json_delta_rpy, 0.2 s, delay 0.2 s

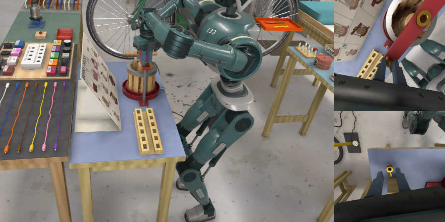R 302 -356 44, 0 0 -100, -20 98 0, 30. L 380 11 223, 0 -1 -100, -94 -35 0, 16. Base. Camera 598 1235 872, -22 -78 -59, -98 20 9

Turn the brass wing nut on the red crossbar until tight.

{"left": {"position": {"x": 0.4, "y": 0.2, "z": 0.4}, "rotation": {"roll": 0.0, "pitch": 0.0, "yaw": -16.6}, "grip": 0.01}}
